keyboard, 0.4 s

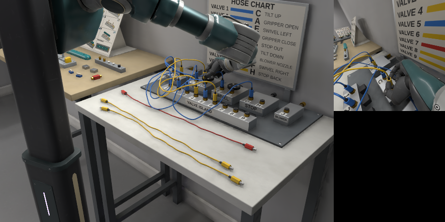R 138 524 1307, -72 68 13, 17 -2 99, 2, tips 18 34 107, 18 58 108, 6 45 63, -11 43 56, -23 42 51. Base. Camera 600, -1 46 89, 100 2 0

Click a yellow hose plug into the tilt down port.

> f7 s1 x2 thumb 0 2 -2 index 0 -3 -2
